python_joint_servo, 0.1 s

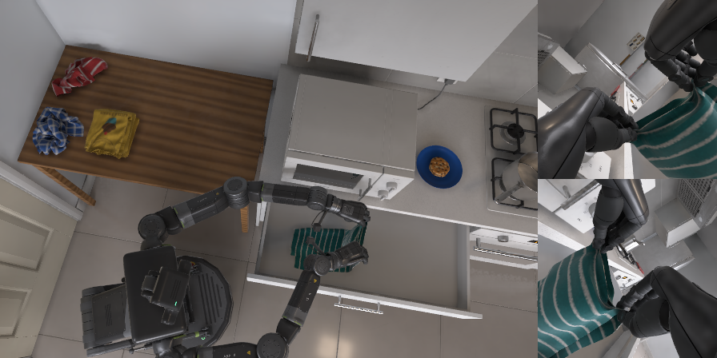R joints 110 9 -98 61 40 -52 50, 778 -22 992, 55 -20 -81, 82 34 46, 0, tips 16 42 123, 23 54 127, 3 46 124, -13 47 122, -28 49 109. L joints 95 17 -63 45 77 -33 -16, 824 90 1002, 54 -22 -81, -66 48 -57, 0, tips 15 -44 125, 22 -54 127, 3 -50 126, -13 -47 122, -27 -49 109. Torso joints 178. Base. Camera 329 -145 2441, 12 32 -94, 97 -23 5
right.servo_j([1.926, 0.162, -1.704, 1.064, 0.695, -0.900, 0.865])
right.gripper.move(0.000)
right.move_thumb(0.016, 0.042, 0.123)
right.move_index(0.023, 0.054, 0.127)
right.move_middle(0.003, 0.046, 0.124)
right.move_ring(-0.013, 0.047, 0.122)
right.move_little(-0.028, 0.049, 0.109)
left.servo_j([1.666, 0.291, -1.097, 0.784, 1.337, -0.572, -0.272])
left.gripper.move(0.000)
left.move_thumb(0.015, -0.044, 0.125)
left.move_index(0.022, -0.054, 0.127)
left.move_middle(0.003, -0.050, 0.126)
left.move_ring(-0.013, -0.047, 0.122)
left.move_little(-0.027, -0.049, 0.109)
torso.move(0.178)
base.move(0.000, 0.000, 0.000)

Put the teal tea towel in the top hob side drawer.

right.servo_j([1.901, 0.167, -1.691, 1.058, 0.749, -0.912, 0.839])
right.move_thumb(0.020, 0.075, 0.105)
right.move_index(0.018, 0.027, 0.114)
right.move_middle(0.005, 0.039, 0.120)
right.move_little(-0.028, 0.050, 0.109)
left.servo_j([1.653, 0.286, -1.107, 0.770, 1.334, -0.612, -0.280])
left.move_thumb(0.021, -0.084, 0.103)
left.move_index(0.018, -0.027, 0.113)
left.move_middle(0.005, -0.039, 0.120)
left.move_little(-0.027, -0.050, 0.109)
